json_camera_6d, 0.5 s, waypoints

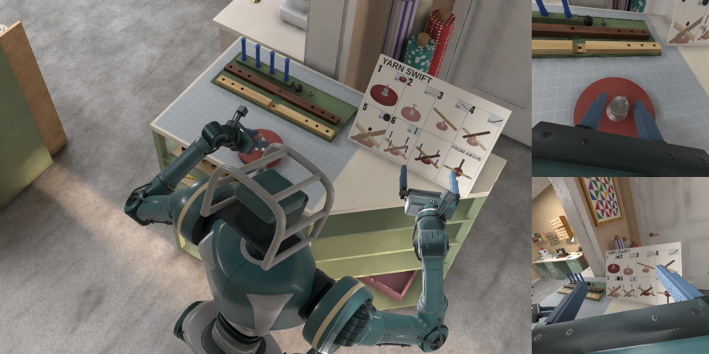R 403 -8 1558, 12 -76 64, 99 13 -3, 110. L -21 -121 1977, 61 1 79, 59 66 -46, 44. Base. Camera 1598, 1 -58 -81
{"right": {"position": [0.403, -0.008, 1.558], "rotation": [0.056, -0.635, -0.771, 0.991, 0.127, -0.032], "gripper": 0.110}, "left": {"position": [-0.021, -0.121, 1.977], "rotation": [0.527, -0.752, -0.396, 0.592, 0.659, -0.464], "gripper": 0.044}, "base": [0.000, 0.000, 0.000]}

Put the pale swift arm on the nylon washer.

{"right": {"position": [0.404, -0.008, 1.557], "rotation": [0.057, -0.635, -0.771, 0.991, 0.127, -0.031], "gripper": 0.110}, "left": {"position": [-0.017, -0.135, 1.955], "rotation": [0.528, -0.752, -0.395, 0.592, 0.659, -0.464], "gripper": 0.046}, "base": [0.000, 0.000, 0.000]}
